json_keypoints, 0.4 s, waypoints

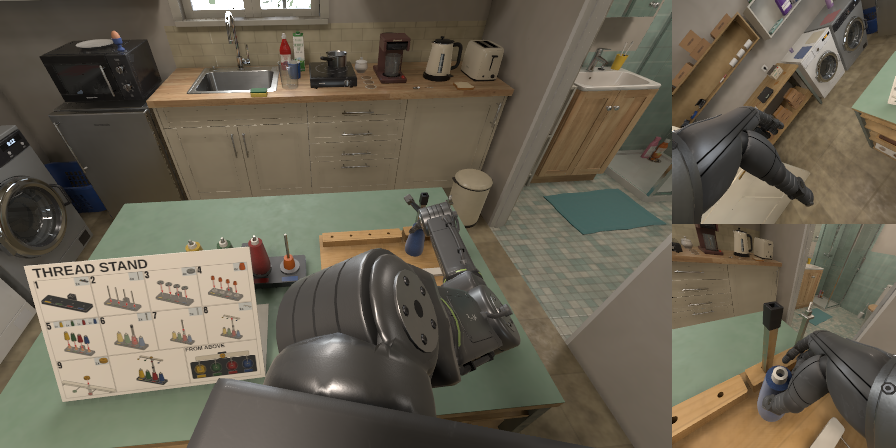R -57 -791 110, 37 -33 -87, -67 -74 0, 34, tips 13 7 104, 13 71 106, 5 36 63, -8 34 55, -18 33 50. L 446 157 582, 0 0 -100, -100 0 0, 81, tips 13 10 103, 18 -89 104, 3 -90 105, -11 -90 102, -24 -88 86. Base. Head -80 42. Camera 65 -84 728, 13 -73 -67, -98 -17 0
{"right": {"points": [-101.4, -750.7, 213.5, -38.5, -770.8, 109.8, -74.6, -810.7, 109.6], "thumb": [12.5, 7.4, 104.5], "index": [12.7, 71.1, 105.7], "middle": [5.5, 36.3, 62.6], "ring": [-8.4, 34.0, 55.5], "little": [-18.0, 32.9, 50.3]}, "left": {"points": [445.9, 157.2, 701.6, 395.6, 157.3, 581.6, 496.2, 157.5, 581.6], "thumb": [12.7, 10.3, 103.3], "index": [17.7, -89.0, 104.3], "middle": [3.3, -89.5, 105.2], "ring": [-10.5, -90.1, 102.1], "little": [-23.7, -87.9, 85.7]}, "base": [0.0, 0.0, 0.000], "head": [-1.397, 0.734]}

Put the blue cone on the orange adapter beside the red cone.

{"right": {"points": [-100.9, -750.8, 202.6, -37.9, -770.7, 98.8, -74.4, -811.1, 98.7], "thumb": [12.6, 6.8, 104.4], "index": [12.5, 70.9, 105.6], "middle": [5.5, 36.4, 62.8], "ring": [-9.0, 34.1, 55.5], "little": [-17.9, 32.9, 50.9]}, "left": {"points": [445.7, 157.6, 701.6, 395.4, 157.6, 581.6, 496.0, 157.7, 581.6]}, "base": [0.1, 0.1, 0.000]}
